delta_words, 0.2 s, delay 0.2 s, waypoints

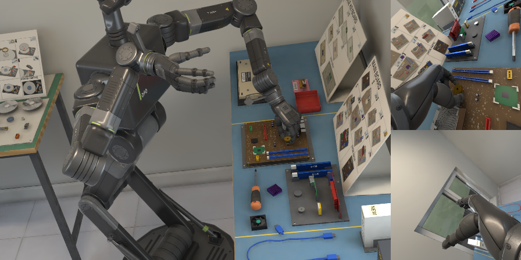R -96 784 1345, 100 -1 6, 6 5 -100, 96, tips 15 -12 123, 21 106 124, 4 106 125, -13 107 122, -28 104 102. L 111 1388 1775, 1 100 -1, -62 1 78, 14, tips 17 -26 124, 16 -67 126, 6 -44 66, -10 -40 59, -22 -40 54. Base. Camera 1435, -10 59 80, 99 16 0

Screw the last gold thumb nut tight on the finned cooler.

R away 1 tipaway 0 L right 0 ccw 47 open 3t499503500i500499500m500501503r500500503l500500502 B500500500
